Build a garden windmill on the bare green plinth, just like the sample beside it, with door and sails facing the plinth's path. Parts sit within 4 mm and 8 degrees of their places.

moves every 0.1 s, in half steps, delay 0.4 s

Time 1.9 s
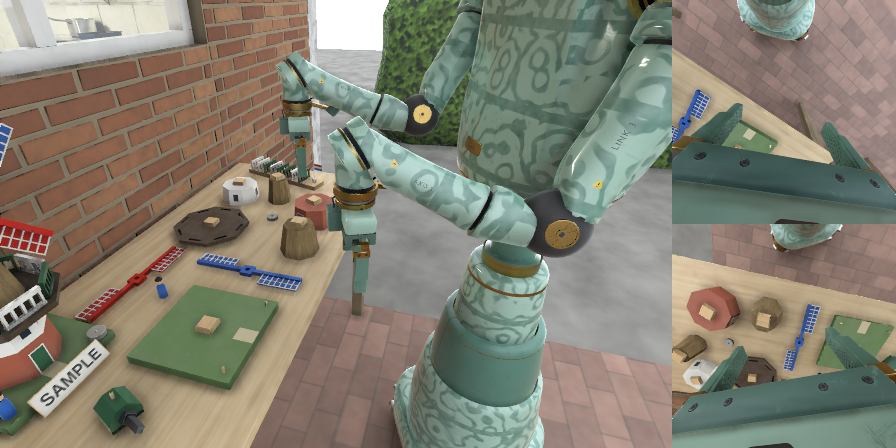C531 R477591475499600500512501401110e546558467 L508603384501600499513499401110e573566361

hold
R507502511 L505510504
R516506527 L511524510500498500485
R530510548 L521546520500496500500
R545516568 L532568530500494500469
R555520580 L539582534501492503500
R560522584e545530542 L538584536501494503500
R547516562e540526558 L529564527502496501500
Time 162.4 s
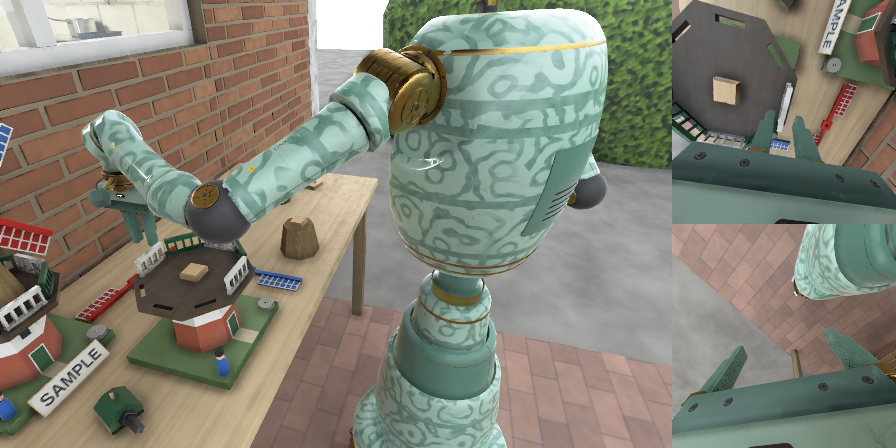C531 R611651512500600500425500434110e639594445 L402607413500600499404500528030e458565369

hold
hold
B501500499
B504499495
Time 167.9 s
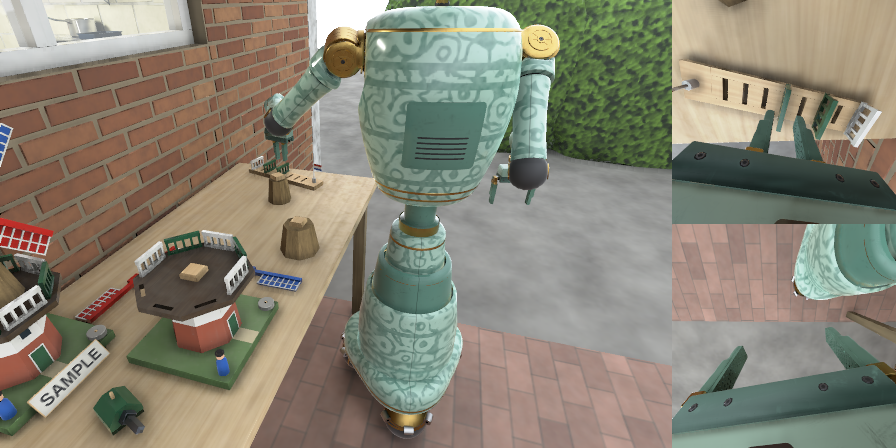C531 R647651538500600500400500506110e619594470 L443645623500600500416500554028e455585552

L502536501
L500534500501500503500
L500524500
L502512501
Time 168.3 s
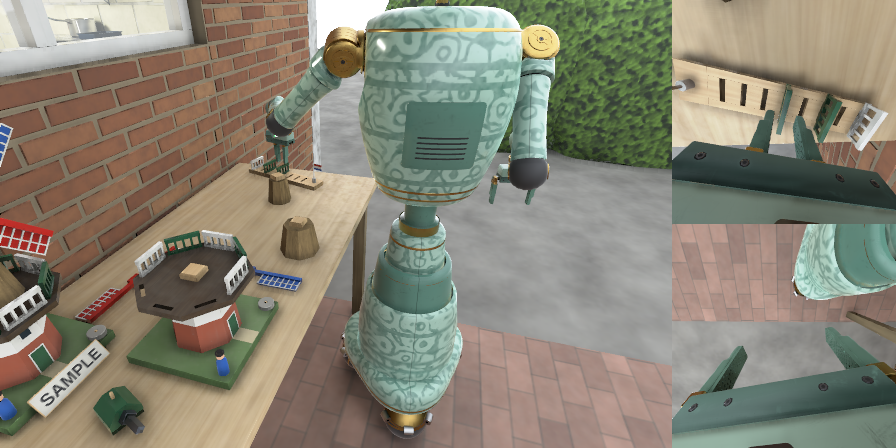C531 R647651538500600500400500506110e619594470 L444649623500600500416500554028e456585553

L500504500
hold
L501500498500500500472
hold
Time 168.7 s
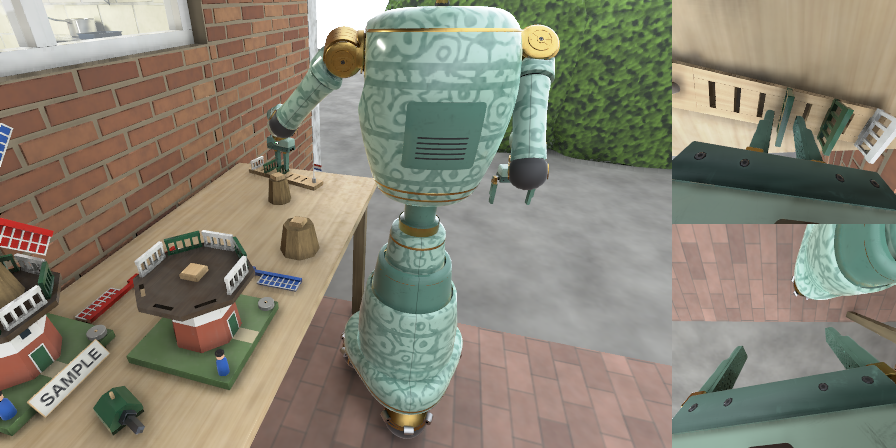C531 R647651538500600500400500506110e619594470 L444655623499600500416499554028e458587554

L500498500
hold
hold
hold
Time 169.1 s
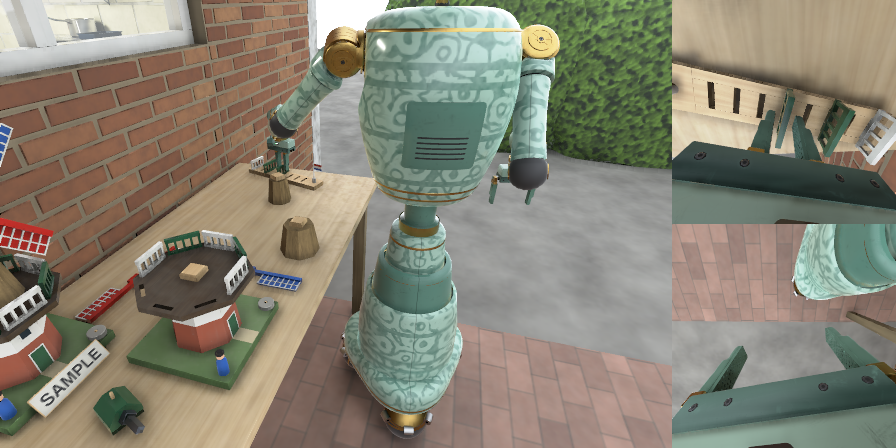C531 R647651538500600500400500506110e619594470 L444656623499600500416499554010e458587554

L500484500500502500500
L497466497500504500500
L485448487500514500500
L475436475501526498500
L467426468501534498500
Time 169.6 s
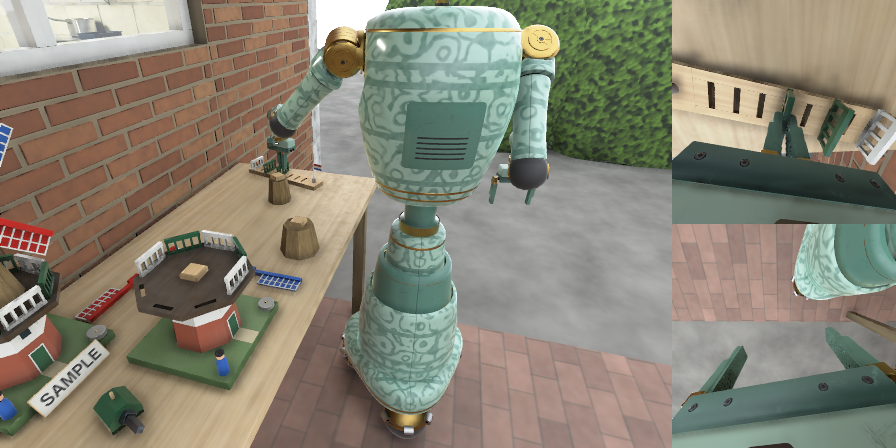C531 R647651538500600500400500506110e619594470 L444655623499600500416499554007e458587554

L460420461498536499500
L457418458498538499500
L456420460498538499500e457456464
L456418460498538499500e461454466
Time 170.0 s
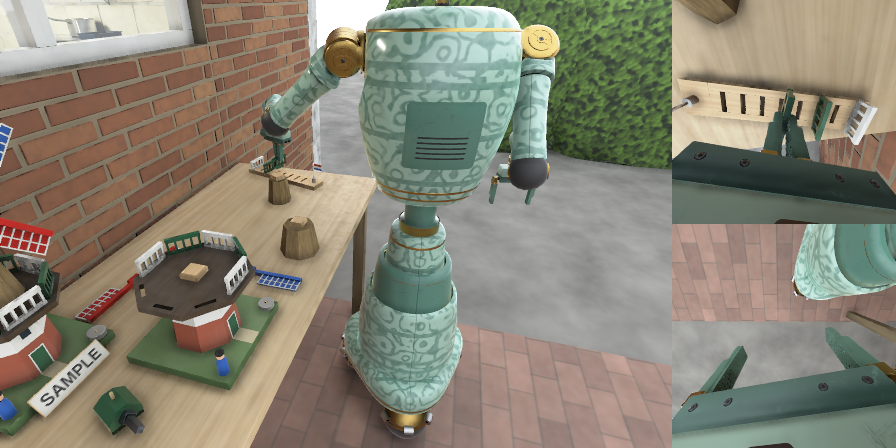C531 R647651538500600500400500506110e619594470 L440643620499600501424499565007e453584549

L457420458498538499500e462450464
L457420458498540499500e465448465
L457420458498538499500e471452467
L457420458500538500500e477458469
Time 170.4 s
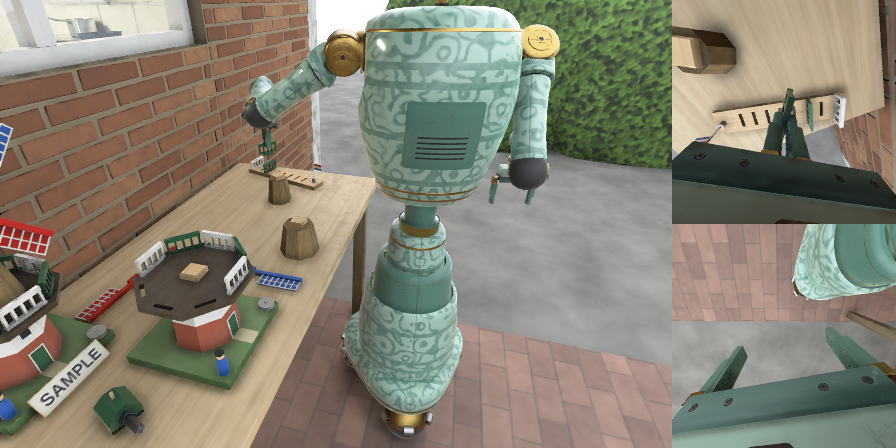C531 R647651538500600500400500506110e619594470 L431625611499600501445499584007e442575541

L458426461500536500500e481464475
L466440470497530501500e487470483
L476458477497520501500e492482491
L487478487498510499500
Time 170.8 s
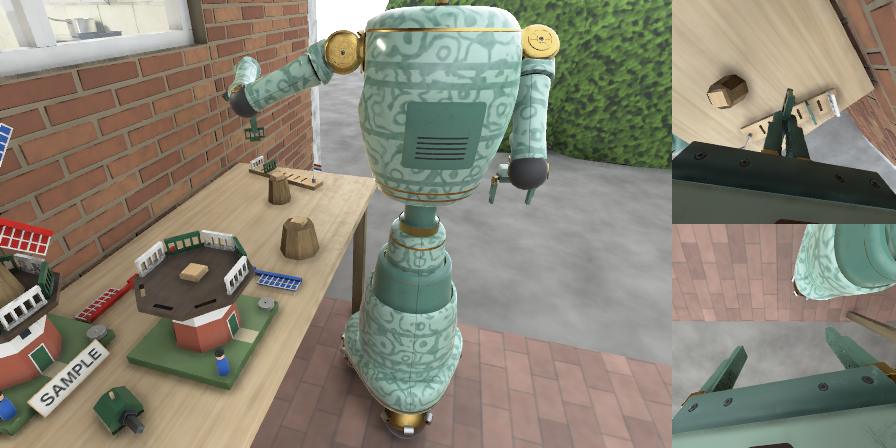C531 R647651538500600500400500506110e619594470 L422608603499600501471499596007e435564533

hold
hold
L500498500
L500498500
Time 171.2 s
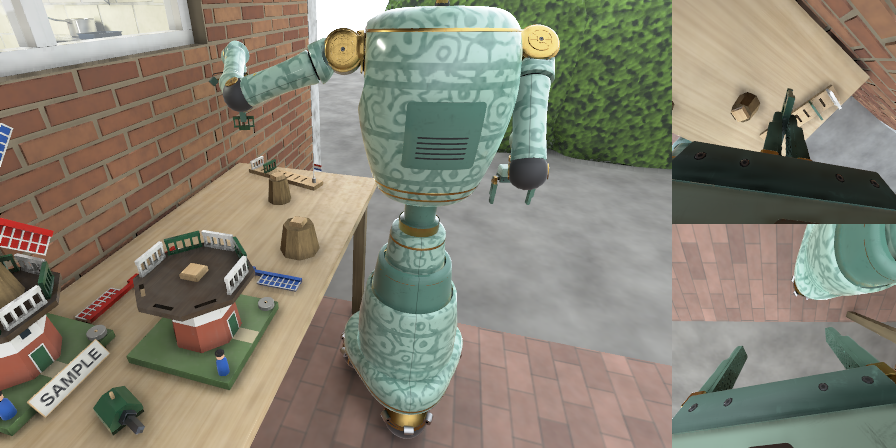C531 R647651538500600500400500506110e619594470 L416597597499600500490499599007e432559528

B497499506
B490498516
L501498496502500501500 B483497527
B477495538
